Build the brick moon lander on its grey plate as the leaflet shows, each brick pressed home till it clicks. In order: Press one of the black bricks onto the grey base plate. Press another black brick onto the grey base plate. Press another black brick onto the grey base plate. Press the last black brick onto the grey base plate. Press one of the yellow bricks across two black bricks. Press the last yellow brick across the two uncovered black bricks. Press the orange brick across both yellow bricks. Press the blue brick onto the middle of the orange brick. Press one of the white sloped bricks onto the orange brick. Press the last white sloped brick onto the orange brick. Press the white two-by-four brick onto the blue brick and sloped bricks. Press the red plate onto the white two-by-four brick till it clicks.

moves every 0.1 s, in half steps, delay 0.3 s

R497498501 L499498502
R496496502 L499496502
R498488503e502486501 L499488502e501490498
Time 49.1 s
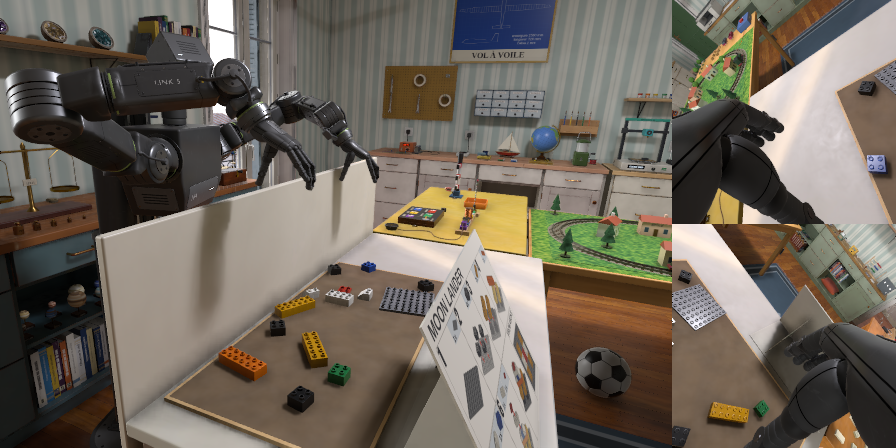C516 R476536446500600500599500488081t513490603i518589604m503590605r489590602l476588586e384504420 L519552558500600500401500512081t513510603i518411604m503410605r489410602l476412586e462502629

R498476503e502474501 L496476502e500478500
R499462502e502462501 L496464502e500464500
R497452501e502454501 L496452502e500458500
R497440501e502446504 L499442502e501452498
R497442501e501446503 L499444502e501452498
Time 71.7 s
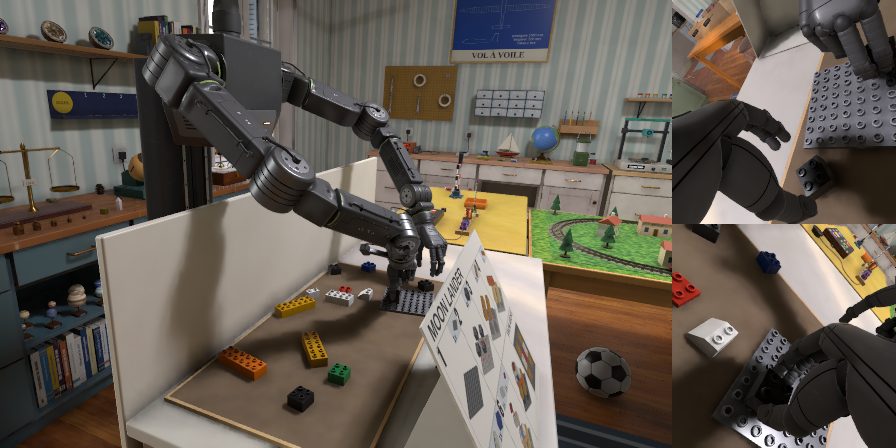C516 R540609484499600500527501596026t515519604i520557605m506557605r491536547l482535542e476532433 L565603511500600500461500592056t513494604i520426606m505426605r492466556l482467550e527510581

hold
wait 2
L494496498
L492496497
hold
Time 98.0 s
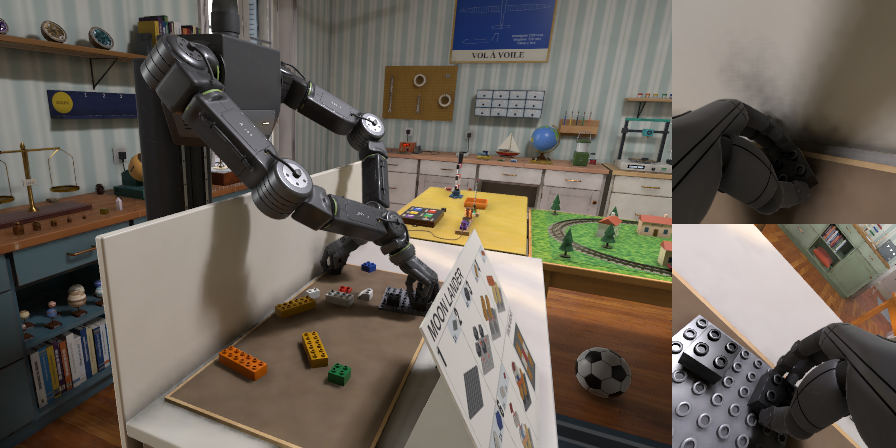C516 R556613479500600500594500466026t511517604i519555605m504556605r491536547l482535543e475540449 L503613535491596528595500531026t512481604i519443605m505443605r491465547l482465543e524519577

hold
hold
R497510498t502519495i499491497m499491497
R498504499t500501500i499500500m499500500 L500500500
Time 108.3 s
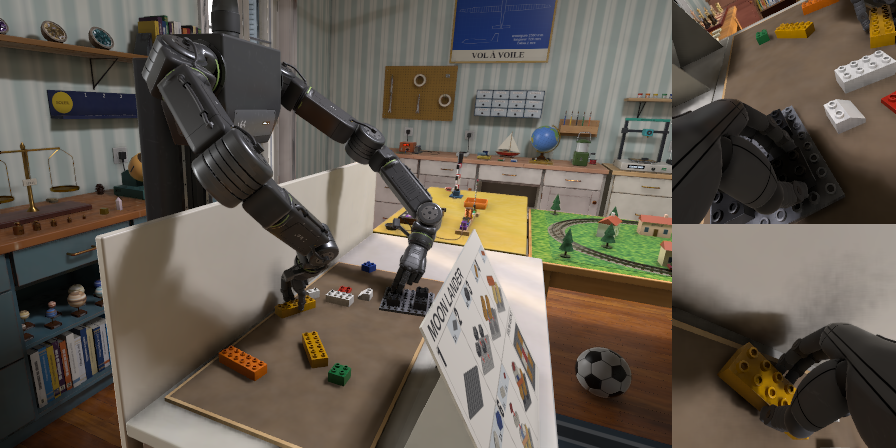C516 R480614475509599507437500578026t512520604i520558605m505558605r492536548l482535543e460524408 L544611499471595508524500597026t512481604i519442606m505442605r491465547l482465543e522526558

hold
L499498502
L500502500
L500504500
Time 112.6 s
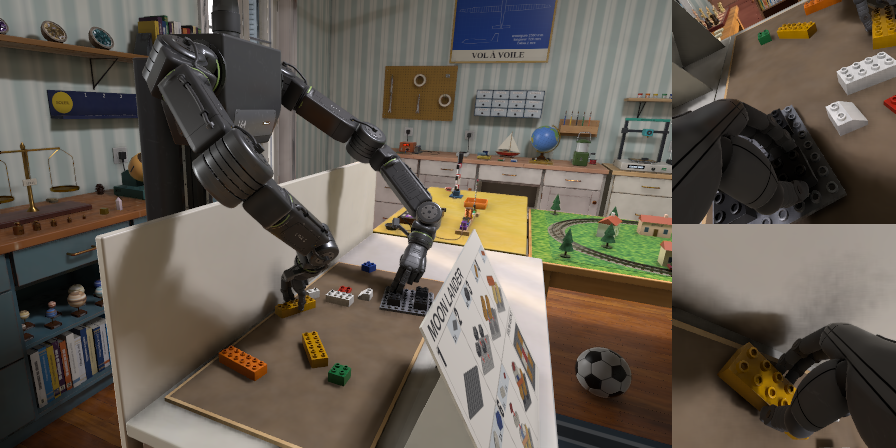C516 R480614475509599507437500578026t512520604i520558605m505558605r492536548l482535543e460524408 L544611498471596507523500597026t513481604i520442605m506442605r491465547l482465543e522525558

L496500500
L494500501
L493500503
L495500504
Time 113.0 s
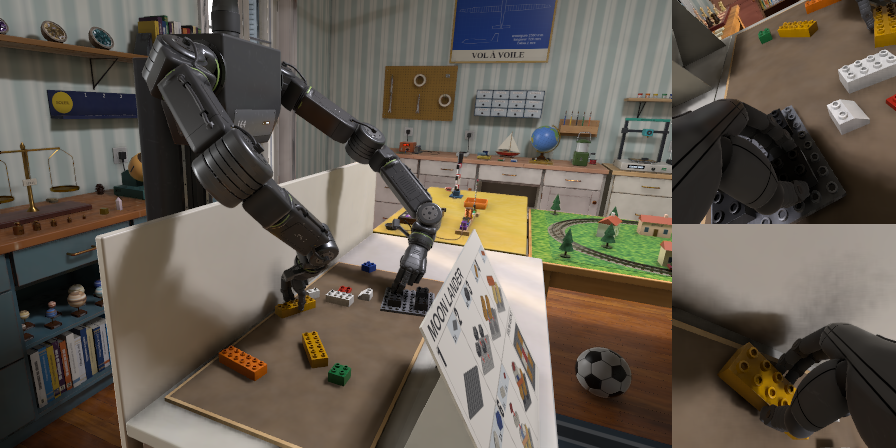C516 R480614475509599507437500578026t512520604i520558605m505558605r492536548l482535543e460524408 L544611498471596507523500597026t513481604i520442605m506442605r491465547l482465543e522525558

L500502504
hold
L499504502
hold
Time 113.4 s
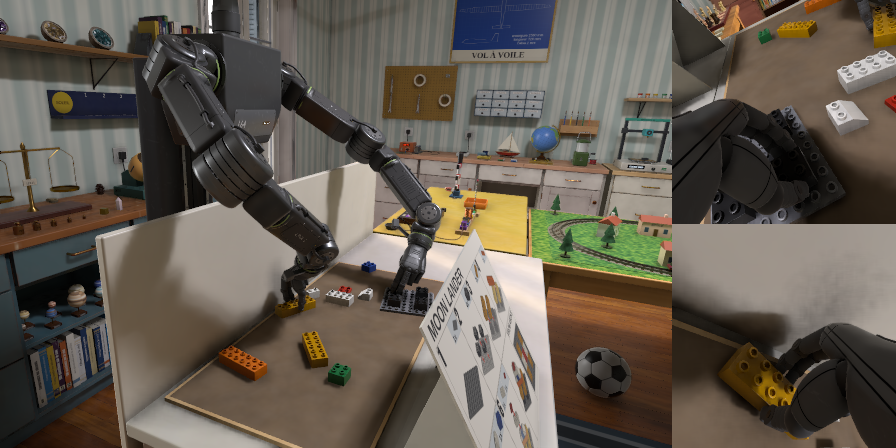C516 R480614475509599507437500578026t512520604i520558605m505558605r492536548l482535543e460524408 L544611498471596507523500597026t513480604i520442605m506442605r491465547l482465543e522525558

L497502501
L497502501
hold
hold
L497496501
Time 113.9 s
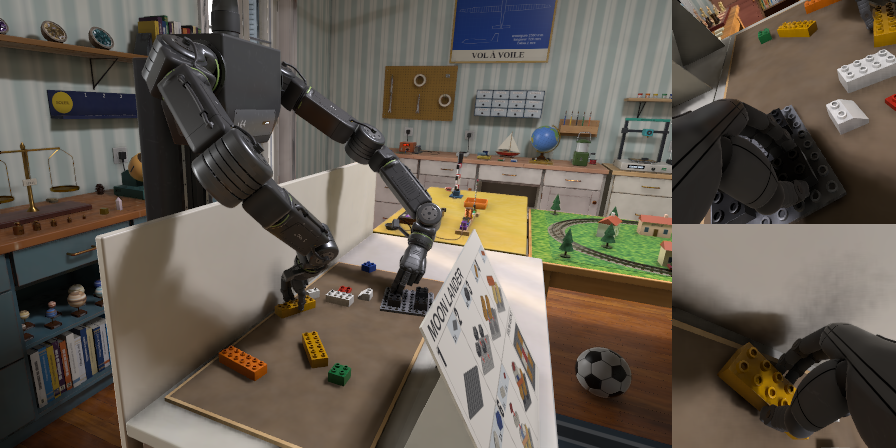C516 R480614475509599507437500578026t512520604i520558605m505558605r492536548l482535543e460524408 L544612498471596507523500597026t513481604i520442605m506442605r491465547l482465543e522526558

L497492501
L498492499500502500500
hold
L498498499500502500500
L498504499
hold
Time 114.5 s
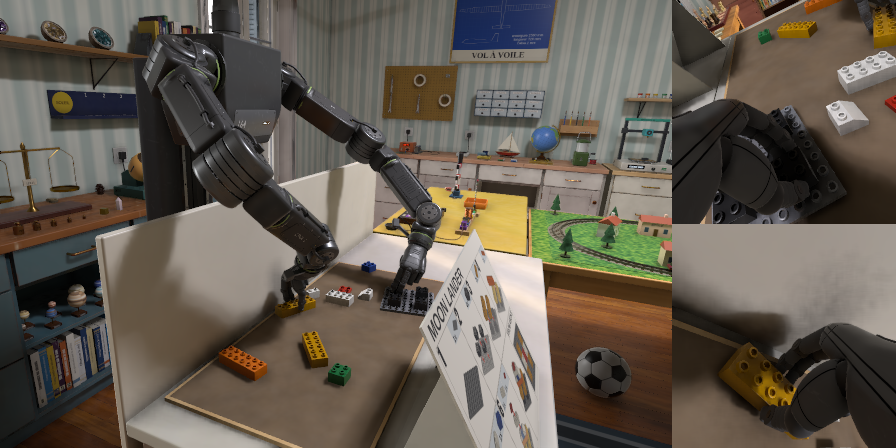C516 R480614475509599507437500578026t512520604i520558605m505558605r492536548l482535543e460524408 L544611498471596507523500597026t513481604i520442605m505442605r491465547l482465543e522525558

L500504500
L498500499
L496500500t501473491m499514495
L494500501
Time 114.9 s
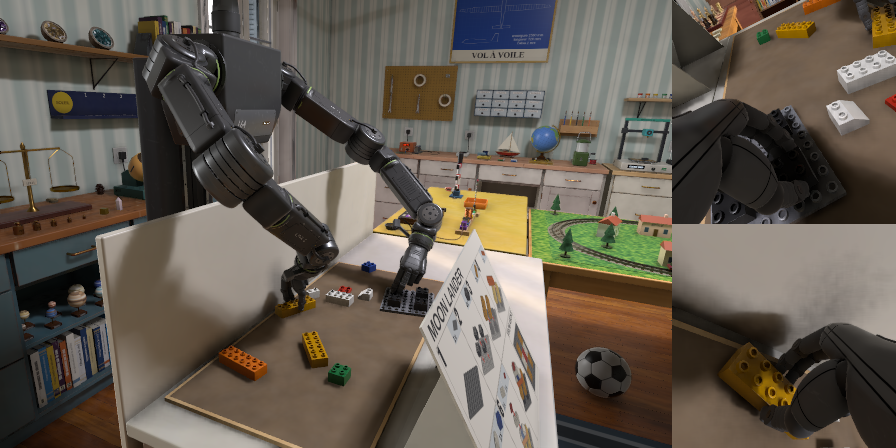C516 R480614475509599507437500578026t512520604i520558605m505558605r492536548l482535543e460524408 L544612498471596507524500597026t513481604i520442605m506442605r491465547l482465543e522526557

L495500504
L497500505
L498502506
L498502503
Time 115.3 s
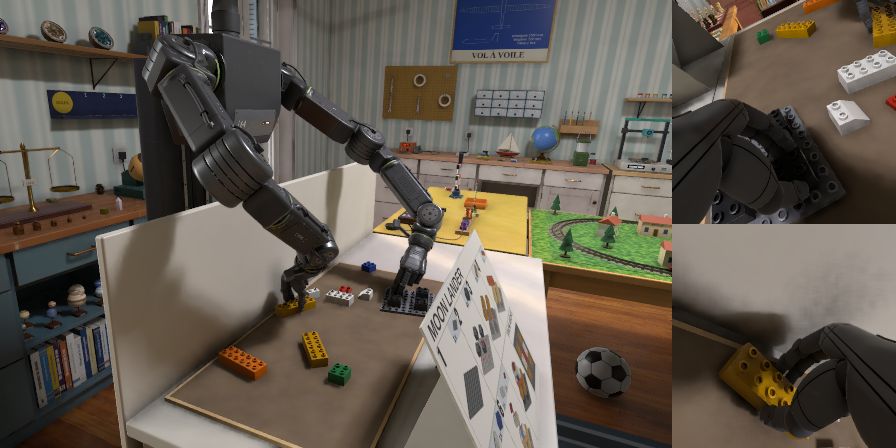C516 R480614475509599507437500578026t512520604i520558605m505558605r492536548l482535543e460524408 L544611498471596507524500597026t513481604i520442605m505442605r491465547l482465543e522526557

L499504502
hold
hold
L497502501
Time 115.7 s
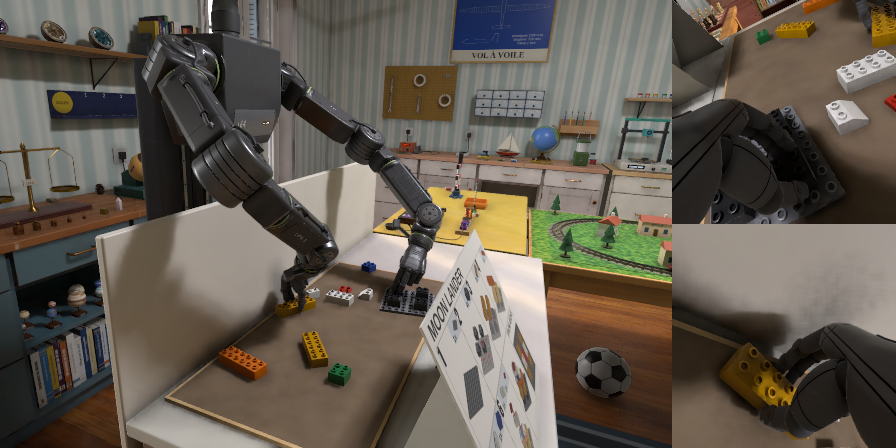C516 R480614475509599507437500578026t512520604i520558605m505558605r492536548l482535543e460524408 L544612498471596507524500597026t512481604i520442605m505442605r491465547l482465543e522526557

hold
hold
L497496501
Rt502528490i499486496m500488496 L497492501
L498492499500502500500
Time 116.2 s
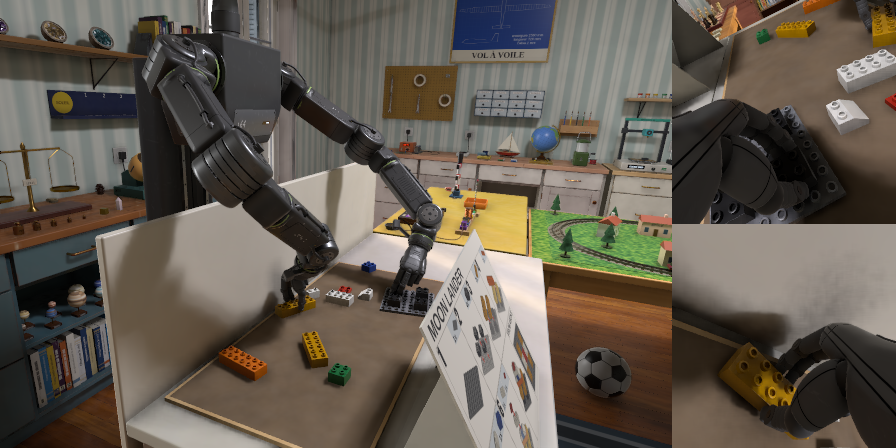C516 R480614475509599507437500578026t512519604i520558605m505558605r492536548l482535543e460524408 L544612498471596507524500597026t512481604i520443605m505442605r491465547l482465543e522526557

L497494498
L497500498
L498504499498502499500
L500504500
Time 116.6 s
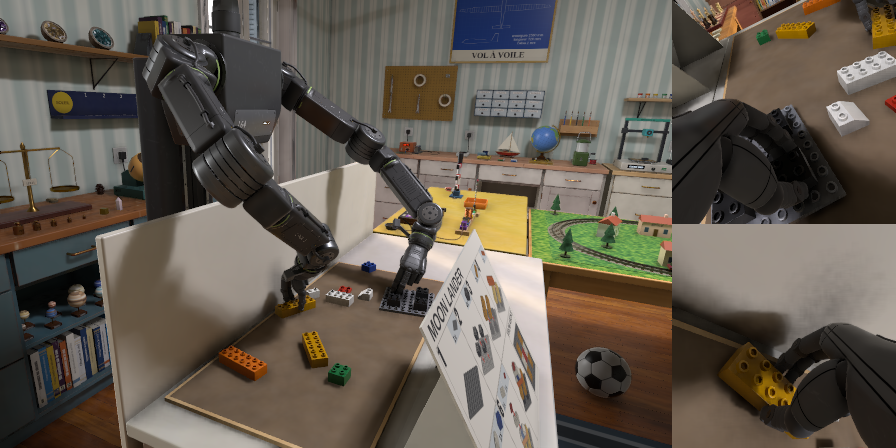C516 R480614475509599507438500578026t512520604i520558605m505558605r492536548l482535543e460524408 L544611497471595508525500597026t512481604i520443605m505442606r491465547l482465543e522525557

hold
L498500499500500500500
L497500498
L493500500
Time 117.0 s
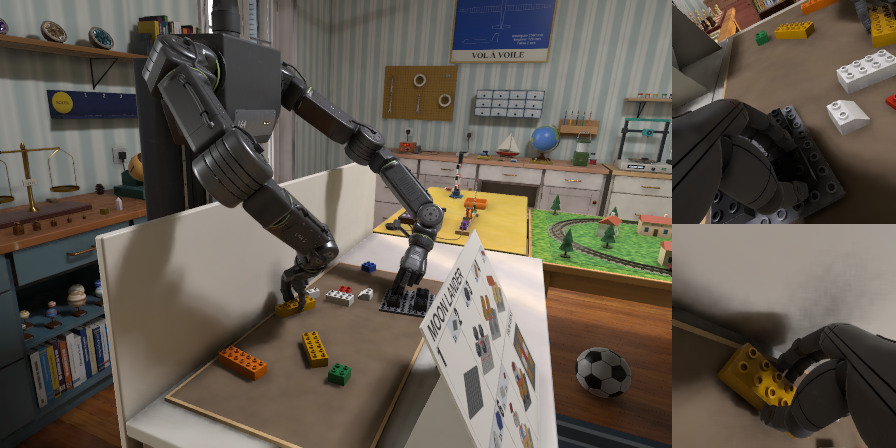C516 R480614475509599507438500578026t511520604i520558605m505558605r492536548l482535543e460524408 L544612497472596507526500597026t512481604i520443605m505442606r491465547l482465543e522526556

L493500503
L497500505
L498502506
Rt504528490m499487495 L500502504t504472490i499513496m499514494
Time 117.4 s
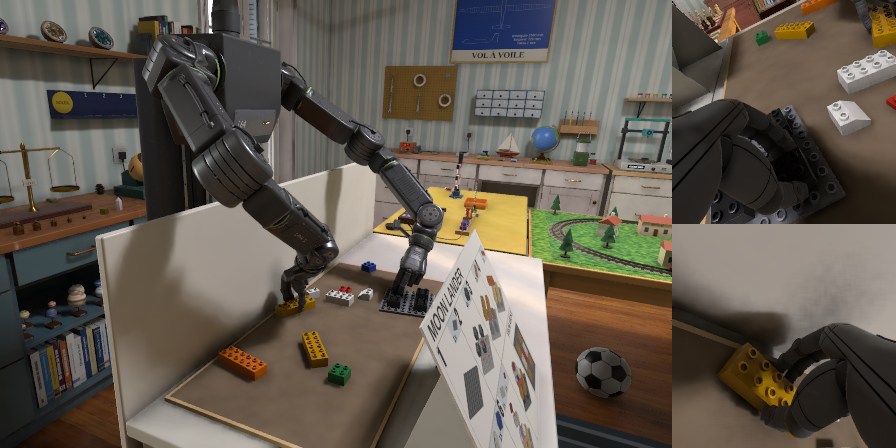C516 R480614475509599507438500578026t511520604i520558605m506558605r492536548l482535543e460524408 L544612497472596508525500597026t512481604i520443605m505442606r491465547l482465543e522526556

L499504502
hold
L497502501
hold
